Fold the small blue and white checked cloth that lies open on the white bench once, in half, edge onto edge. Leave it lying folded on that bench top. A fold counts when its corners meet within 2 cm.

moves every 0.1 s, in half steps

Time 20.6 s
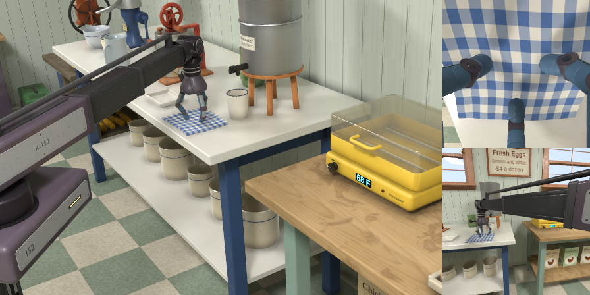C525 R466690729500600500600500499051t500467646i529517647m471517647e455628706

hold
R496500505
R482500532
R464500564
R446500595500498500500
R438500609
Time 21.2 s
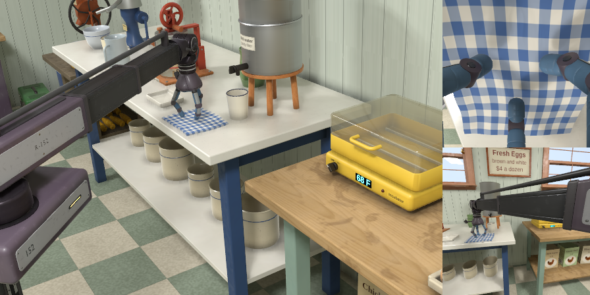C525 R460690739500600500600500499050t500467646i529517647m471517647e450628715

R439500608500498500500
R449500592
R468500556
R487500523
hold
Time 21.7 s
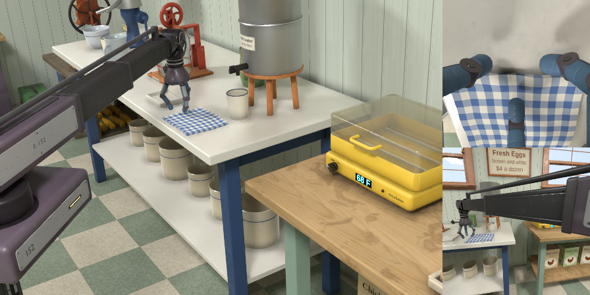C525 R450690756500600500600500500050t500467646i529517647m471517647e442628733

hold
R500500500
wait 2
R500502500
R500504500
R500506500
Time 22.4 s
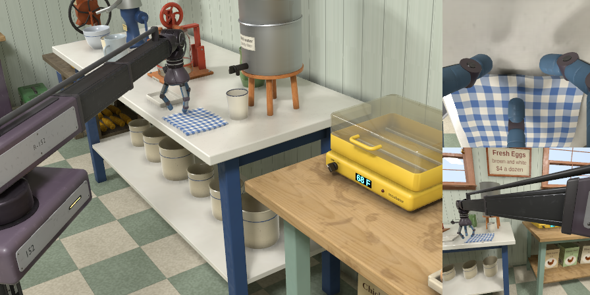C525 R450690757500600500600500500050t500467646i529517647m471517647e442628733

R500506500
R501508498
R501508498
R500510500
R500510500
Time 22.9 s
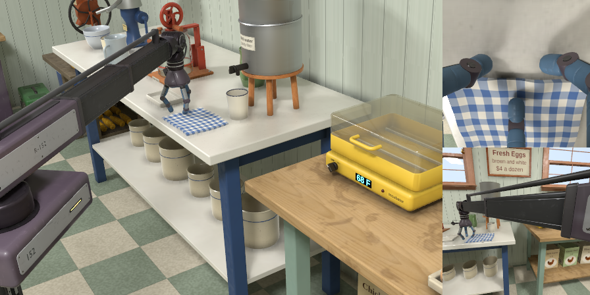C525 R450692757500600500600500500050t500467646i529517647m471517647e442630733

R498510499
R500510500
R500510500
R500500500e500500500
hold
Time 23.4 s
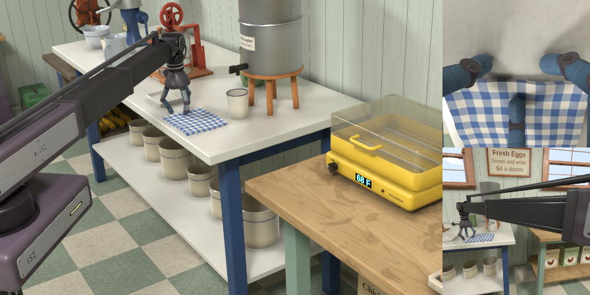C525 R450693756501600500600499500050t500467646i529516647m473516645e442632733

Rm498500502
Rm498500502
hold
Rt500501500i498499499m499499501
Rt500504500i495497500m503498501
hold
Rt500504500i496498500m503497500
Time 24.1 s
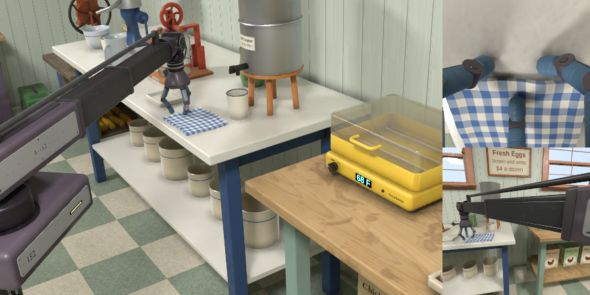C525 R450693756501600500600499500044t500470646i525514647m474516646e442632732

Rt500504500i495497500m504497500
Rt500504500i495497500
Rt500504500
Rt500504501i495497500m503498501
Rt500504500i495497500m503498501
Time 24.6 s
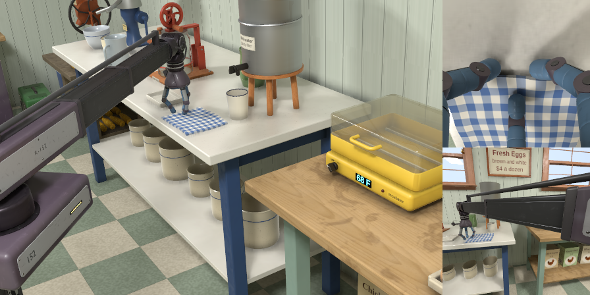C525 R450693756500600500600500500034t500475646i520511647m477514646e442632732

Rt500505500i495497500
Rt500506500i495497500m504497500
Rt500505500i495497500m504497500
Rt500505500i495497500
Rt500505500i495497500m503498501
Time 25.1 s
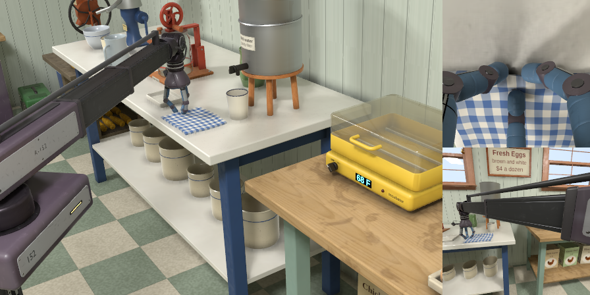C525 R450693756500600500600500500018t500483647i512507647m482511646e442632732

Rt500505500i495497500m503498501
Rt500505500i495497500m503498501
Rt500505500i494497499m504498500
Rt500505500i494497499m504498500
Rt500505500i495497500
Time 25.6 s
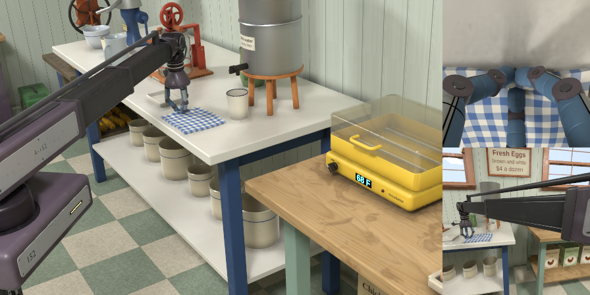C525 R450693756500600500600500500005t500491647i505503647m486508646e442632732

Rt500506500i495497500m503498501
Rt500506499i495497499m499501500
Rt500508499
Rt500510495i488493493m510495496
Rt500517489i479486484m520489489
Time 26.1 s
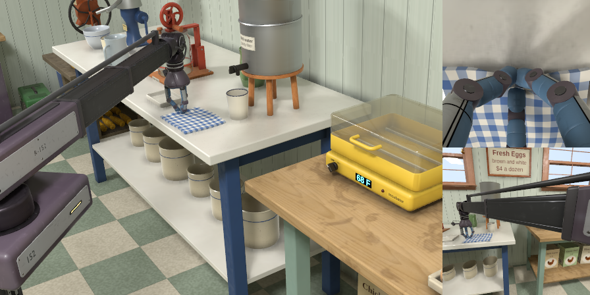C525 R450693756500600500600500500003t500494649i503504649m485509646e442632732

Rt500524483i470481474m528483481
hold
R500502500
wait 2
R501502498508500506500
R503500497518500512500
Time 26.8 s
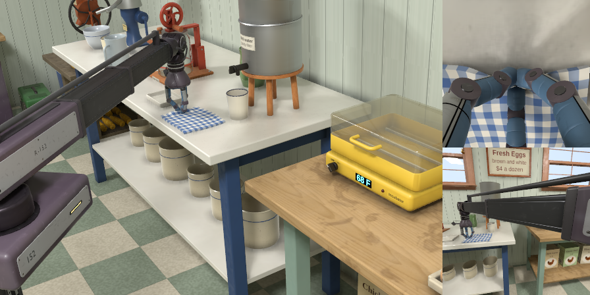C525 R450693756499600502600501500000t500494648i503503648m487507646e442632732

R503496493530500517500
R506490489535500520500
R508482486536500522500
R509474482536500522500
R513468477539500521500
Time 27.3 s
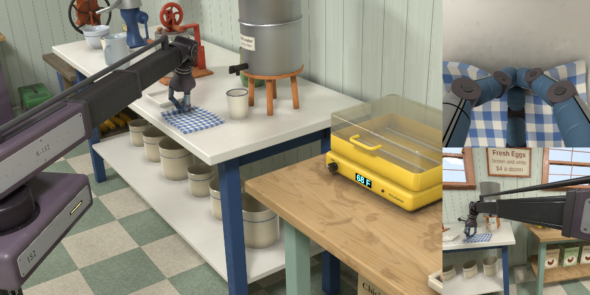C525 R451689754482594530598518503000t500494648i503503648m488507646e451632715

R514462473539500521500
R519458467539500521500
R520452462536500522500
R524450458535500520500
R528450453532500518500
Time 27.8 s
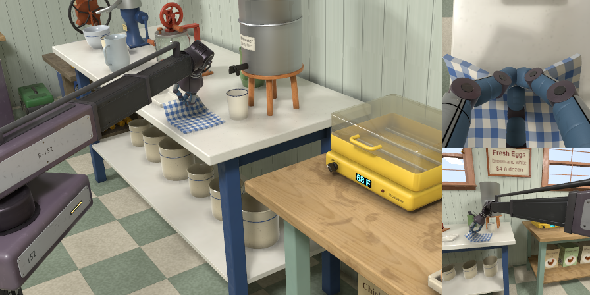C525 R455679747467576556594533511000t500494648i504503648m488507646e462632692

R530454447529500515500
R532460441523500513500
R533476440
R532496441502500501500
R530516444489500494500
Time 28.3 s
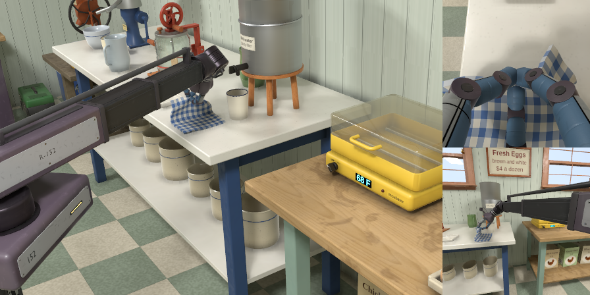C525 R463673733462567564591538515000t500494648i504503648m488507646e472632674

R527532447482500488500
R524542455473498483500
R520548462468498482500
R517546470467500481500
R513542477467500481500
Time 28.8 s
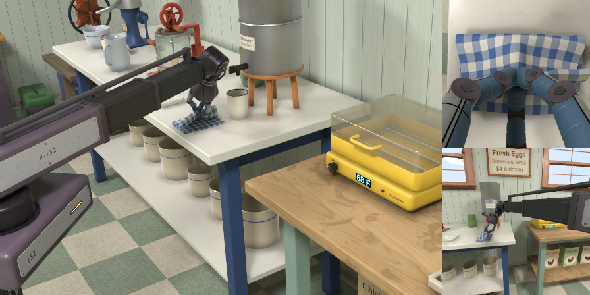C525 R468683723472584547596527508000t500494648i504503648m488507646e472632673

R510534485470500483500
R505526491476500486500
R503516497
R500506497493500497500
hold
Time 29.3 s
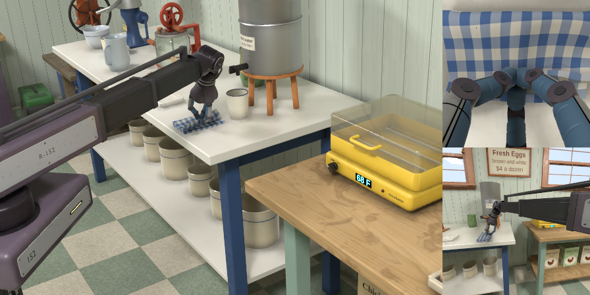C525 R470688721479591535598520505000t500494648i504503648m488507646e469632678

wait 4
Rt500523485i471482475m525486482
Rt500511491i483489485m516491489
Rt500491498i506502496m499501498
Rt500481500i518509498m488507501
Rt500478500i522513499m485509502
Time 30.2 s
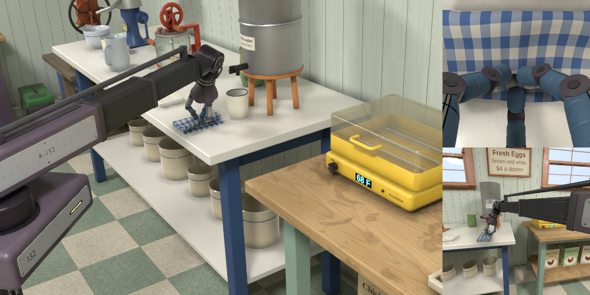C525 R470688721479591535598521505019t500482647i513507645m483510645e469632679

Ri519512501m487508502
Rt500493500i509506501m494504501
Rt500499500m499501500
R500496500504500501500t500497500i503501500m497502500
R503486497515500507500t500491500i507504500m493504500
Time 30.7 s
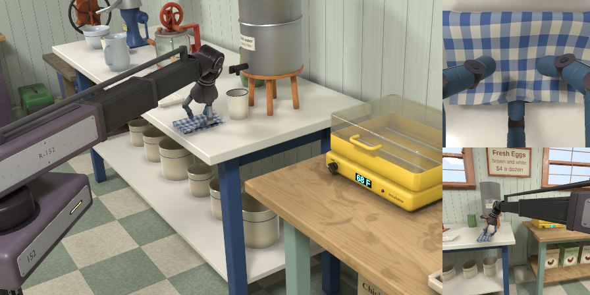C525 R470688721479591536598521505046t500469647i527516646m473516647e469632678

R502476494523500513500t500486500i512507500m488507500
R502478494518500512500t500483500i515509500m485508500
Rt500485500i514508500m486508500
hold
hold
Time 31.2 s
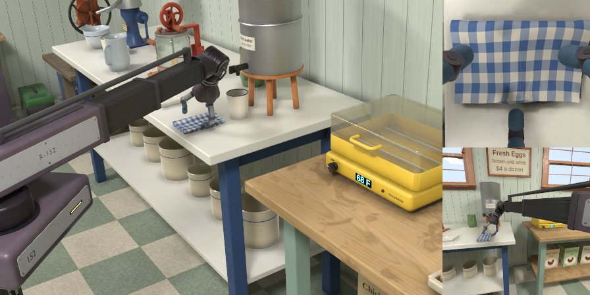C525 R470684721473585545596527507087t500448647i544526647m456526647e472632673

hold
hold
R500492500e498492499
R500476500e498476499
R500458500e500460497
R501444498e501450496
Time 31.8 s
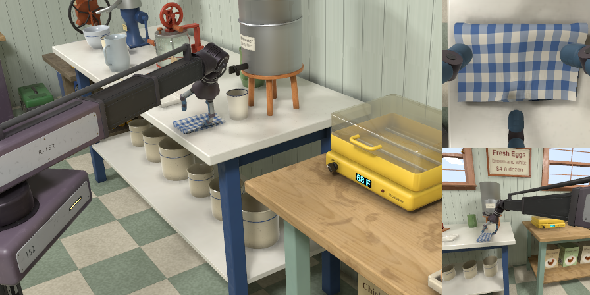C525 R470680721473585545596527507089t500448647i545526647m455526647e472628673

R501434498e502448491
R500436500e502448491
R500438500e499450494
R500442500497500497500e498450499
R500440500e500450497
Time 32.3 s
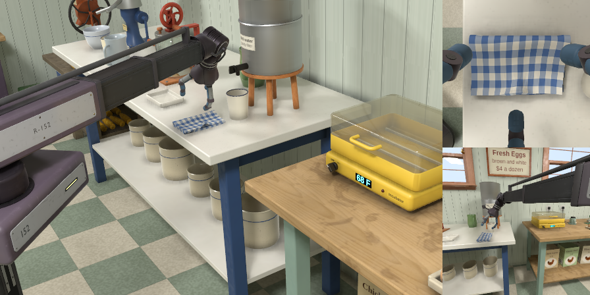C525 R470667721472584546596527508089t500448647i545526647m455526647e473615672

R498440499e498450499
R498446499e497450500
R500458500e496454505
R500474500e498472506
hold
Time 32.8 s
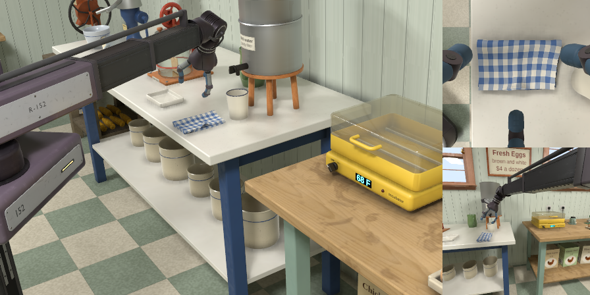C525 R470657721473585545596526507089t500448647i545526647m455526647e472604673

hold
hold
hold
hold
hold
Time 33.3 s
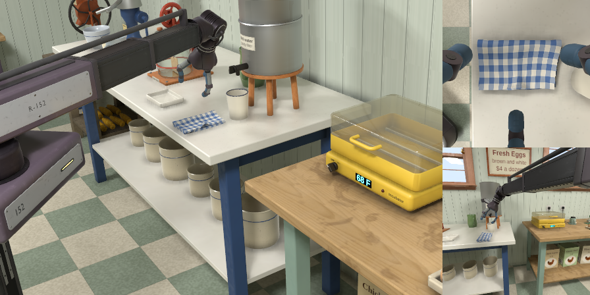C525 R470657721473585545596526507089t500448647i545526647m455526647e472604672

hold
R500500500
hold
hold
hold
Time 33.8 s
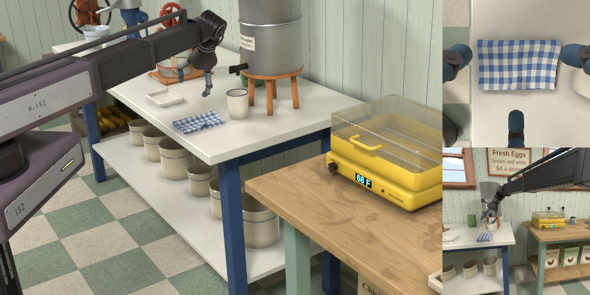C525 R470657721473585545596526507089t500448647i545526647m455526647e472604672

done
